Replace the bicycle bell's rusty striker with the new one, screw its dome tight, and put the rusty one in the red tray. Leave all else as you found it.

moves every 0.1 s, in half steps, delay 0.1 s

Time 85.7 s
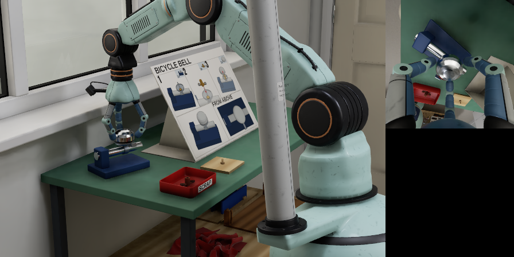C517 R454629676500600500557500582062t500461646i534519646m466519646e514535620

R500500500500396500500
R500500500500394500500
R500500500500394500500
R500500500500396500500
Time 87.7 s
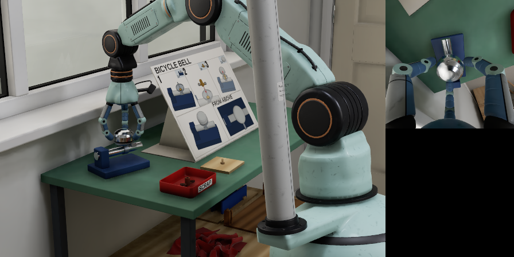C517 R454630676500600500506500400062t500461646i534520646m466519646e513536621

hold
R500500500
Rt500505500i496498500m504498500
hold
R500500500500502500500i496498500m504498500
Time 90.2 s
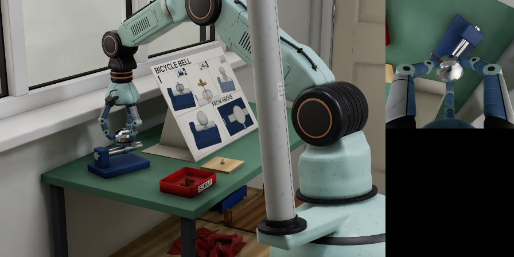C517 R454630675500600500436500577051t500467646i530517646m471517646e513536620

R500500500500602500500
R500500500500604500500
R500498500500604500500
R500500500500606500500
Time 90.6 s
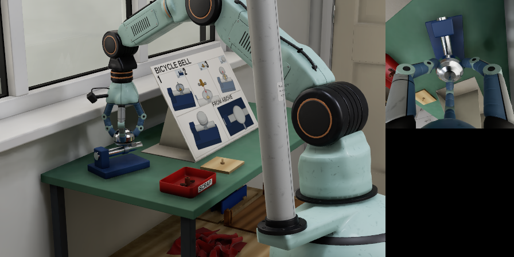C517 R454630675500600500509500600051t500467646i530517646m471517646e513536620

R500500500500604500500
R500498500500604500500
R500500500502604501500
R500500500502600501500
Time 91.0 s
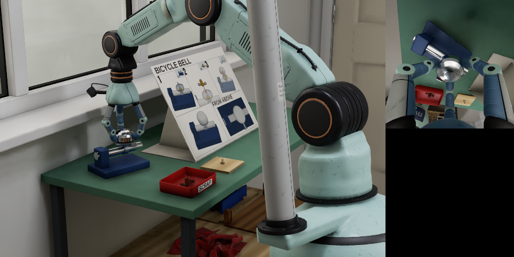C517 R454630675500600500577500564051t500467646i530517646m471517646e513536621

R500498500500588500500
R500500500500566500500
R500500500500538500500
hold
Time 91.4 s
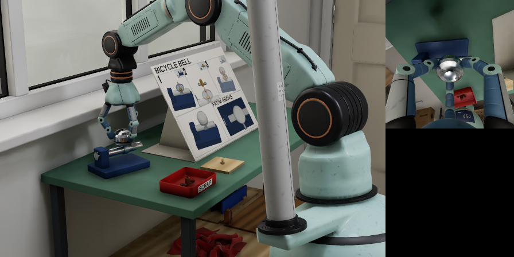C517 R454630675500600500600500505051t500467646i529517646m471517646e513536620

hold
hold
R500498500t500508498i490495497m509494497
R500496500500498500500t500501500i499500500m501500500
Rt500498500i502501500m498501500
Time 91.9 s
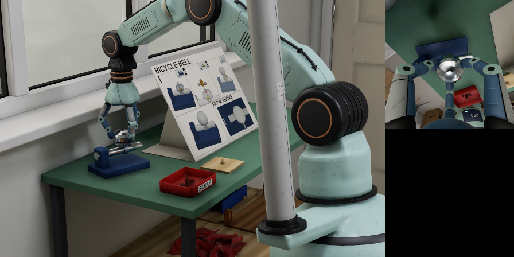C517 R454630675500600500600500499051t500467646i530517646m471517646e513536620

R500496500500494500500t500496500i503502500m497502500
R500496500500472500500
R500496500500446500500
R500498500500420500500t500499500i501500500m499501500
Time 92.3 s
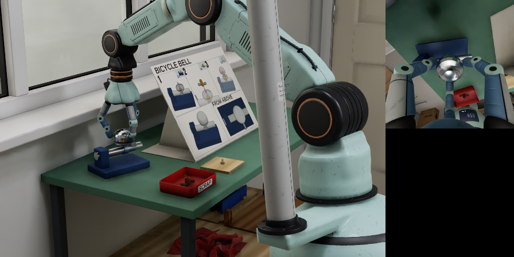C517 R454629675500600500600500508058t500463646i532519646m468519646e513535620

R500500500500402500500t500499500i501500500m499501500
R500500500500398500500t500499500
R500500500500398500500t500499500m499500500
R500500500500394500500
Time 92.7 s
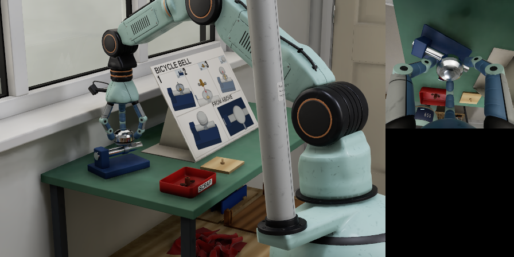C517 R454629675500600500572500569061t500462646i533519646m467520646e513535620

R500500500500394500500
R500500500500396500500i501500500
R500500500500396500500
R500500500500394500500
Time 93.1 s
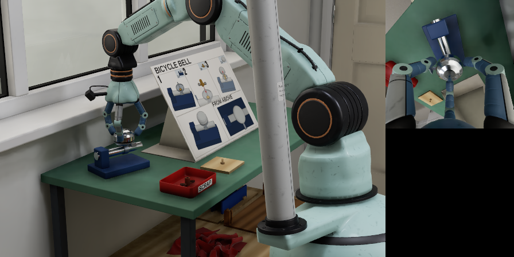C517 R454629675500600500502500600061t500461646i534519646m466519646e514535620

R500500500501394498500
R500500500501396498500
R500500500500396500500
R500500500500396500500
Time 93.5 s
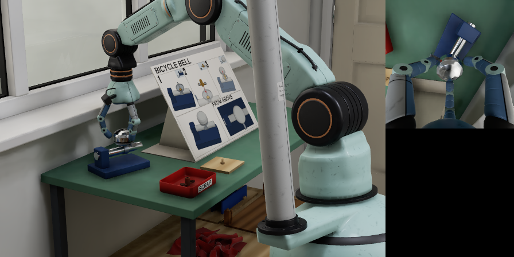C517 R454629675500600500430500572062t500461646i534519646m466519646e513535620

R500500500500396500500
R500500500500394500500
R500500500500394500500
R500500500501394498500
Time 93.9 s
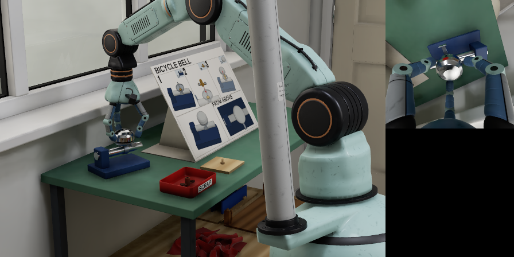C517 R454629675500600500400500502062t500461646i534519646m466519646e514535620

R500500500501396498500
R500500500500396500500
R500502500500396500500
R500502500500394500500
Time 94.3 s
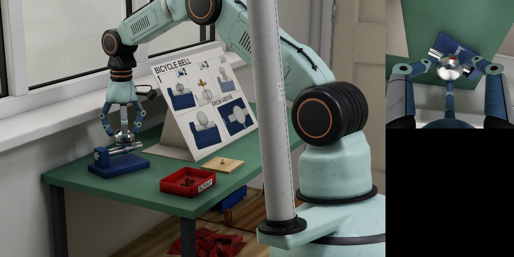C517 R454629675500600500429500430062t500461646i534519646m466519646e513535620

R500504500500398500500
R500504500502412501500
R500504500502432501500
R500500500500462500500
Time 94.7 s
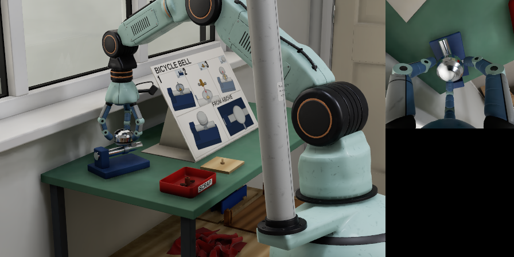C517 R454630675500600500494500400062t500461646i534519646m466519646e513535620

R500500500500486500500
R500500500500498500500
R500500500
Rt500504500i496498500m504498500
R500500500500502500500
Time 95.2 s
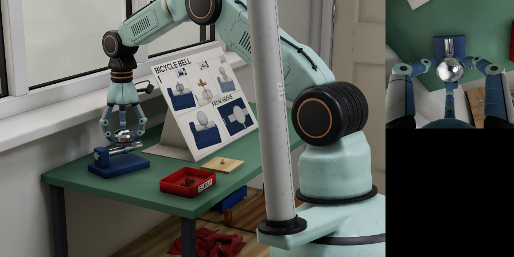C517 R454630675500600500512500401062t500461646i534519646m466519646e513535620

Rt500504500
R500500500500504500500t500504500i496498500m504498500
R500500500500504500500t500501500i499500500m501500500
R500500500500506500500t500506499i492496498m508495498
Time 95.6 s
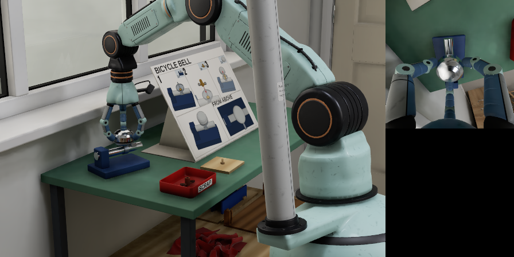C517 R454630675500600500510500400054t500465647i531518646m469518647e513535620

R500500500500512500500t500511497i485492495m515491495
R500500500500532500500t500516495i480489492m520488492
R500500500500556500500t500515495
R500500500500578500500i481490493m518489493
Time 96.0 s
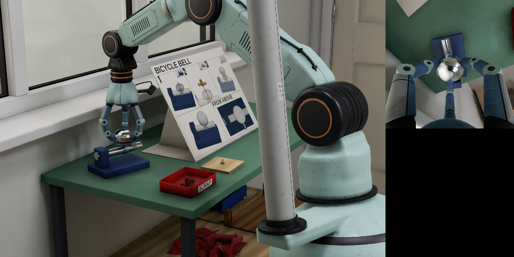C517 R454630675500600500492500400051t500467646i530517646m471517646e513535620

R500500500500596500500
R500500500500602500500
R500500500500606500500
R500500500499604502500
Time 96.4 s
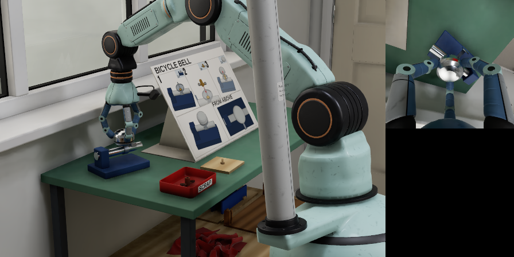C517 R454630676500600500429500430051t500467646i530517646m471517646e513536620

R500500500499604502500
R500500500499604502500
R500500500500604500500
R500500500500604500500
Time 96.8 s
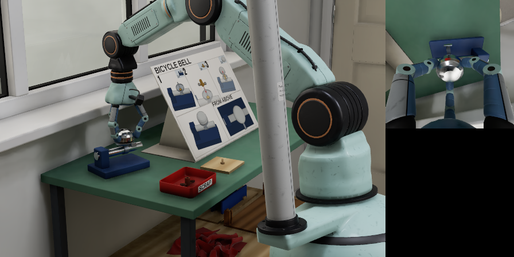C517 R454630676500600500400500500051t500467646i530517646m471517646e513535620

R498500499499604502500
R498500499499604502500
R500500500500604500500
R500500500500604500500
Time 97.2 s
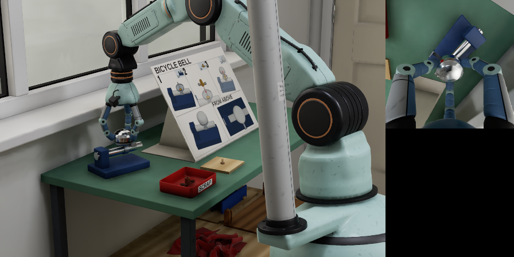C517 R454630675500600500429500571051t500467646i530517646m471517646e513536620

R498500499499604502500
R500500500499604502500
R499500502500606500500
R497500501500604500500
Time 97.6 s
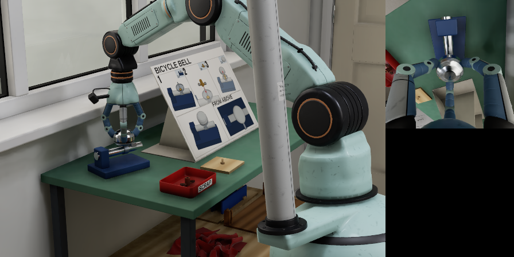C517 R454630675500600500500500600051t500467646i530517646m471517646e513536621

R498500499502604501500
R500500500502604501500
R499500502500604500500
R499500502499604502500
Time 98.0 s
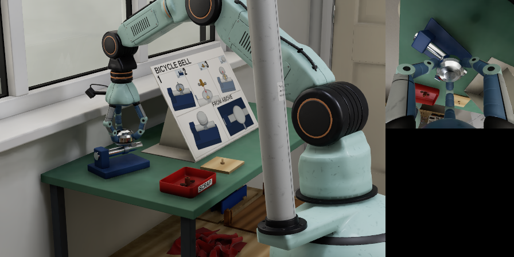C517 R454630675500600500570500571051t500467646i529517646m471517646e513536620

R500500500500600500500
R500500500500588500500
R499500502500568500500
R499500502502538501500
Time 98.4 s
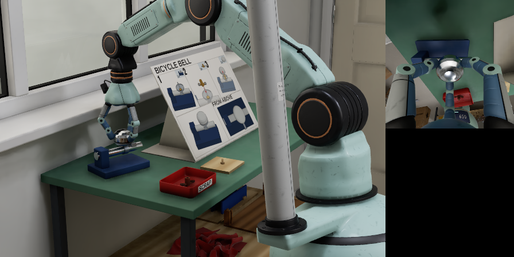C517 R454630675500600500600500510051t500467646i529517646m471517646e513536621

hold
R500500500500502500500
hold
Rt500511496i486492495m514491495
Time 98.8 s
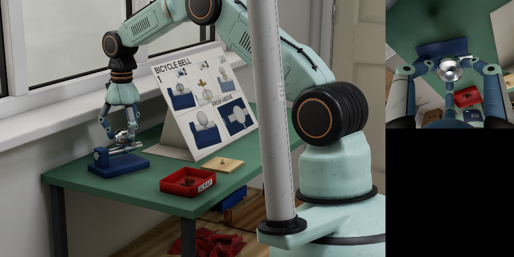C517 R454630675500600500600500498051t500467646i529517646m471517646e513536620

R500498500t500504499i495497499m505497499
R499498502500498500500t500499500i501501500m499501500
R499496502t500497500i503502500m497502500
R500496500500494500500t500496500i503502500m497502500
R500496500500472500500
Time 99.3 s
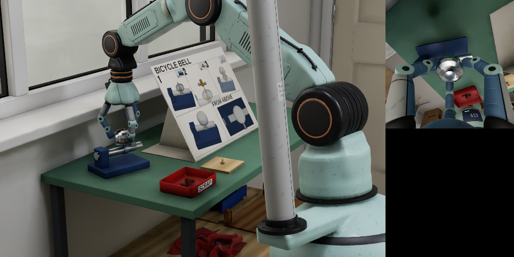C517 R454630676500600500600500500057t500464646i531518646m468519646e513536621

R500498500500444500500
R500500500500420500500t500499500i501500500
R500500500500404500500t500499500i501500500
R500500500500398500500t500499500m499500500
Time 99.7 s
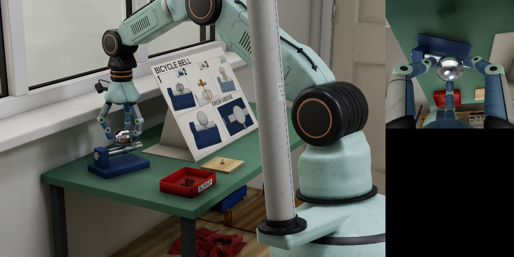C517 R454629676500600500589500545060t500462646i533519646m467519646e513535620

R500500500500394500500
R501500498500396500500
R500500500500396500500
R500500500500396500500
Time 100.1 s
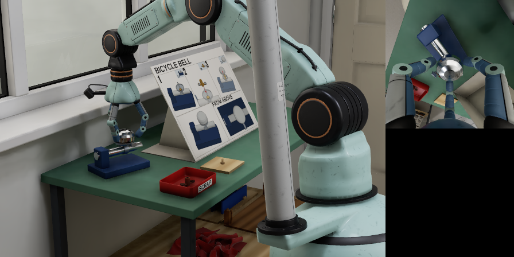C517 R454629675500600500531500595062t500461646i533519646m466519646e513535620

R500500500500396500500
R500500500502394501500
R500500500502396501500
R500500500501394498500
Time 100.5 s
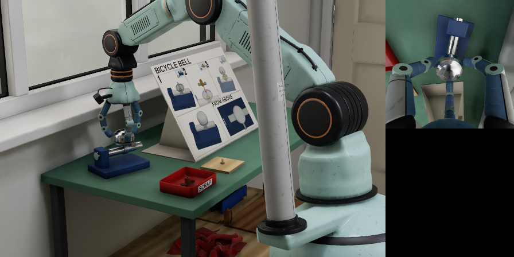C517 R454629675499600500454500589062t500461646i533519646m466519646e514535620

R500500500501396498500
R500500500500394500500
R500500500500396500500
R500500500501396498500
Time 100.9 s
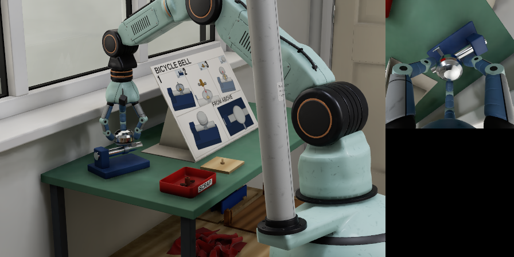C517 R454629675500600500405500530062t500461646i533519646m466519646e514535620

R500500500501396498500
R500500500500394500500
R500500500500396500500
R500500500500396500500
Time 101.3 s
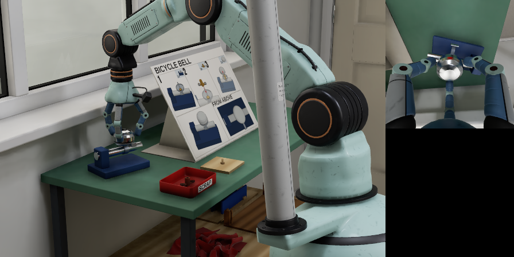C517 R454629675500600500411500454062t500461646i533519646m466519646e513535620

R500500500501396498500
R500502500501396498500
R500504500500396500500
R500504500500412500500
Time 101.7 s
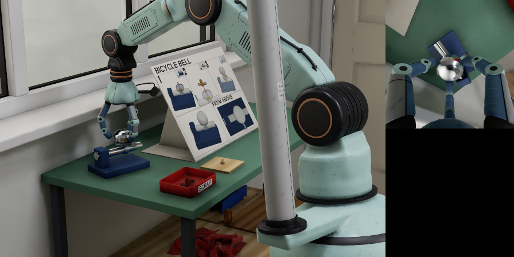C517 R454629675500600500470500405062t500461646i533519646m466519646e513536620

R500504500500434500500
R500502500500462500500
hold
hold
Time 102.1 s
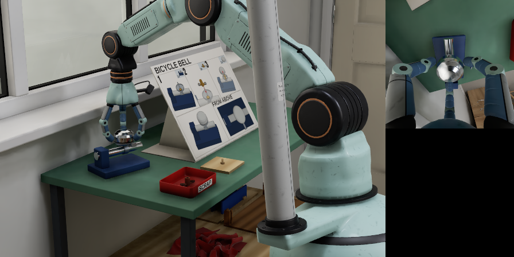C517 R454630675500600500512500401062t500461646i533519646m466519646e513536621

hold
Rt500504500i496498500m504498500
R500500500500502500500
R500500500500504500500t500504500m504498500
R500500500500504500500t500504500i496498500m504498500
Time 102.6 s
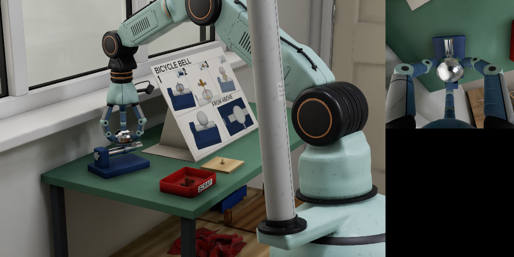C517 R454630676500600500510500401056t500464646i531518646m469518646e513536621

R500500500500506500500t500501500i499499500m501500500
R500500500500512500500t500507498i490494497m510494497
R500500500500532500500t500515495i480489492m519488492
R500500500500554500500t500520493i474486489m525485489
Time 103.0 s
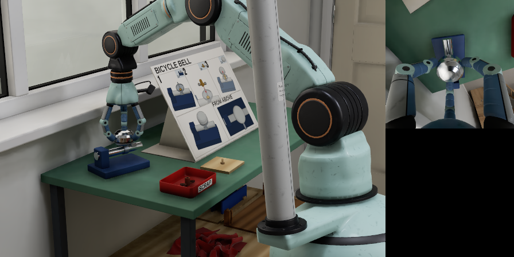C517 R454630676500600500502500400053t500466646i530517646m470517646e513536621

R500500500500574500500i475487489
R500498500500590500500m523486490
R500498500500598500500
R500500500499600502500
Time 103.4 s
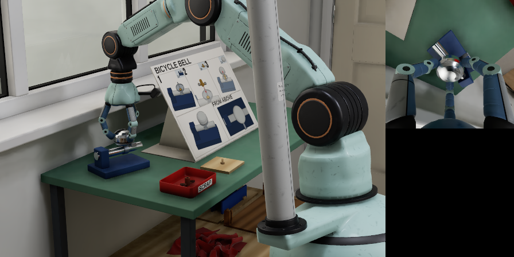C517 R454630676500600500446500416051t500466646i530516646m471517646e513536621

R500498500499600502500
R500498500500600500500
R498500499500598500500
R498498499500598500500
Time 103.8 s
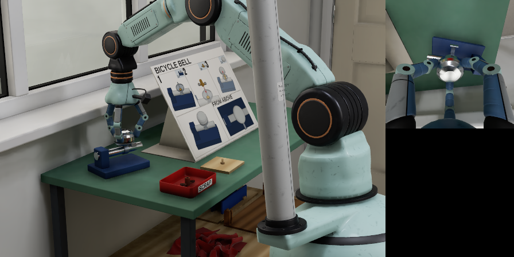C517 R454630675500600500403500475051t500466646i529516646m471516646e513536621

R500498500500600500500
R500500500499600502500
R500498500499600502500
R500498500500600500500
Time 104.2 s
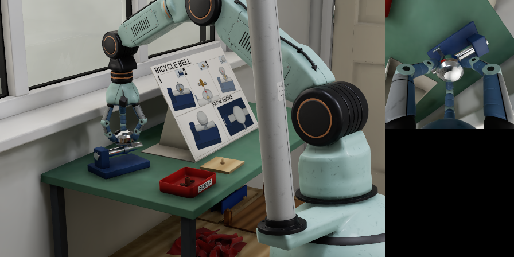C517 R454630675500600500412500547051t500466646i529516646m471516646e513536621

R498500499500600500500
R500498500502600501500
R499498502502600501500
R499500502500600500500
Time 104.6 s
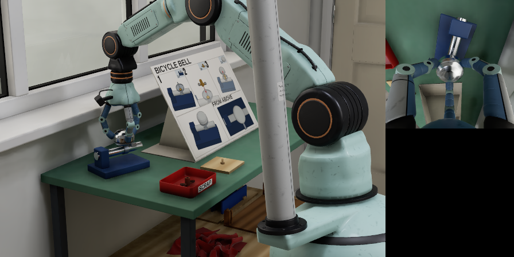C517 R454630675500600500468500595051t500466646i529516646m471516646e513536620

R500498500499598502500
R500498500499596502500
R500500500500588500500
R499498502500576500500
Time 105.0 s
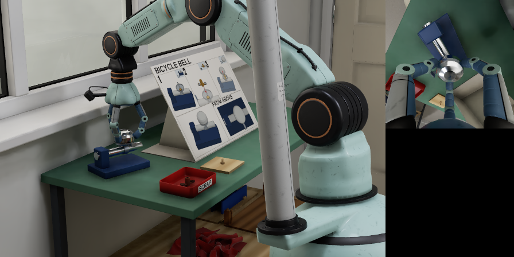C517 R454630675500600499539501592051t500466646i529516646m471517646e513536621

R499498502502566501500
R500498500502554501500i474491490
R500498500500546500500m521483490
R499500502500538500500i472494490m520481490
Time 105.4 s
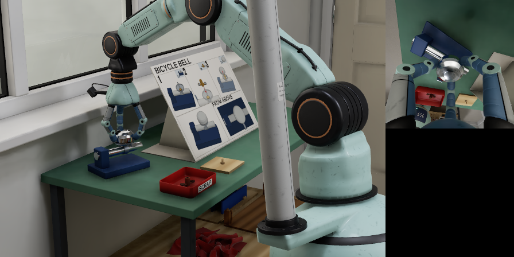C517 R454630675500600500575500566051t500467646i531513646m473520646e513536620

R499498502500532500500
R500498500500524500500i472496490m519479490
Ri471499490m518476490
R500498500500506500500i470500489m516474489
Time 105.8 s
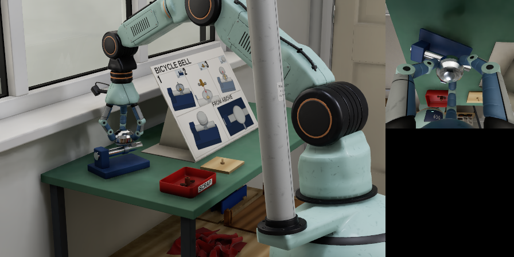C517 R454630675500600500586500550050t500467646i531510646m475522646e513536621

Ri469501489m516473489
Ri469502489m515472489
Ri469503489
Ri468504489m515471489
hold
Ri468505489m514470488
R503498499
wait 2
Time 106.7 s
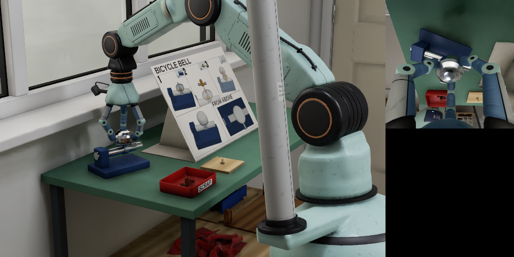C517 R454630676500600500586500551050t500467646i530512646m472520646e513536621

Rt501514495i476500492m515479491
R501496498t500505499i493500499m505493499
Rt500499500i501500500m499501500
R501496498500504500500t500497500i502502500m497501500
R500488500t500495500i503503500m495502500
R500476500t500482500i513512500m484506500
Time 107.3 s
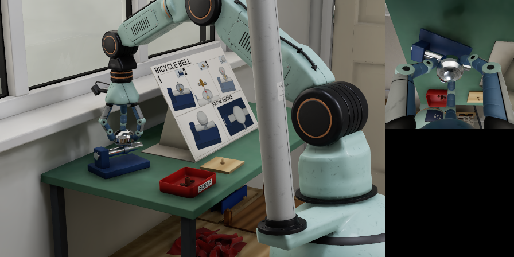C517 R454630675500600500587500550055t500465646i533512646m471522647e513536620

R502458501t500478500i519517500m480508500
R503442499502502501500i515513500
R508432492505498504500t500492500
R515428485511490511500i502502500m497501500
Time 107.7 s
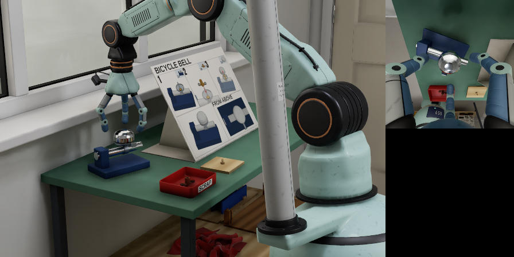C517 R454621675500600500587500549094t500444646i548527647m453528647e515532619

R525438476515484515500m499500500
R533452468521482517500
R536462467523480518500
R536464467525480519500
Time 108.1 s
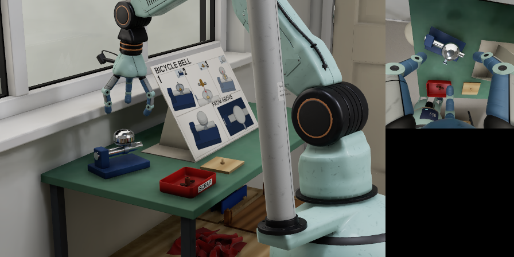C517 R459608671489599511582503558100t500442646i551529647m450529647e526516609

R535468469523480518500
R531472472522482516500
R524478480518488510500
R514486487510492506500
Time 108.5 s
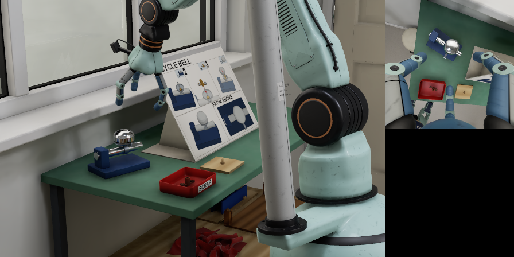C517 R466601664473593526572502570100t500442646i551529647m450529647e540503597

R505494493
hold
hold
hold
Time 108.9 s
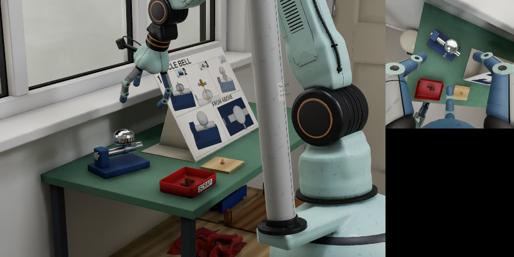C517 R468599663469591529569501572100t500442646i551529647m450529647e544501594

hold
hold
R500502500
hold
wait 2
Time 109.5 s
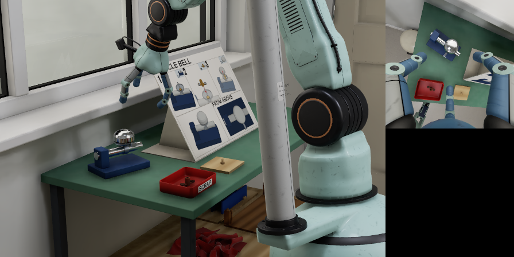C517 R467599663469591529569501572100t500442646i551529647m450529647e543501594

hold
hold
hold
hold
